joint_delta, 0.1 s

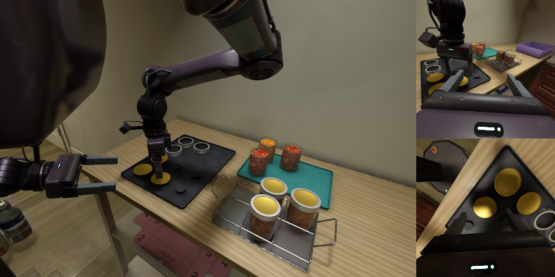R joints 51 45 -84 101 -71 -31 50, 373 -171 70, 0 0 -100, 100 1 0, 88. L joints 36 48 -109 109 16 18 30, 248 -61 155, 12 -98 -18, -99 -12 0, 100. Torso joints 933. Base. Camera -192 -202 476, 85 -21 -48, -22 -98 3

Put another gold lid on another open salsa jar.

R498499499497503499496500 B500500500
